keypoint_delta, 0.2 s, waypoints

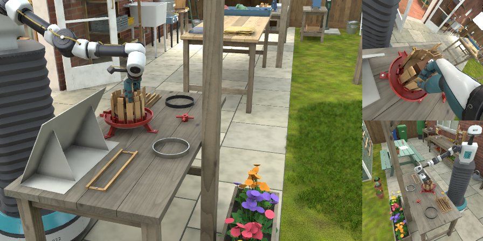R -239 567 1551, -4 100 3, -30 -4 95, 3, tips 15 39 125, 24 58 126, 7 56 126, -10 43 57, -22 41 52. Base. Camera 1509, 0 40 92, 100 1 0

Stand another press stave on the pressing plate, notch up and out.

R500499499500499495498499504t500497500i500503500m500503500r500500500l501500500 B500500500
